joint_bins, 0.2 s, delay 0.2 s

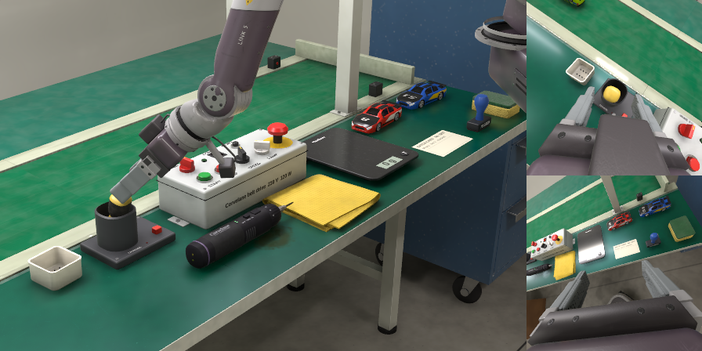R joints -18 -1 58 105 -55 -30 -140, 400 22 1033, 39 56 -73, 66 -72 -20, 94. L joints 90 66 13 81 -30 -27 14, 106 769 881, 22 67 -71, 95 -31 1, 69. Torso joints 802. Camera -1101 650 1459, 90 -7 -43, -7 -100 0

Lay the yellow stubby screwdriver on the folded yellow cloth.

128 128 128 128 128 128 128 255 127 138 124 117 125 132 132 174 128
